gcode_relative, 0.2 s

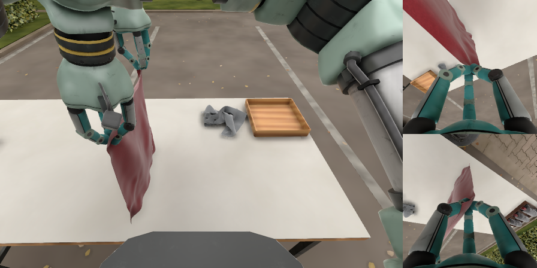R 344 167 1152, 0 18 -98, -1 98 18, 0, tips 0 -7 148, 0 8 147, -8 1 149. L 614 171 1162, 0 0 -100, -1 100 0, 0, tips 0 8 148, 4 -2 145, -5 -6 149. Base. Head 0 45. Camera 108 2 1397, 70 0 -71, 0 -100 0

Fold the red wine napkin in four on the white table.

T1 G91 G1 X0.3 Y0.6 Z-0.7 A-0.3 B0.0 C0.0 S8.4
T2 G91 G1 X-0.1 Y0.7 Z-0.1 A0.0 B0.0 C0.0 S12.1
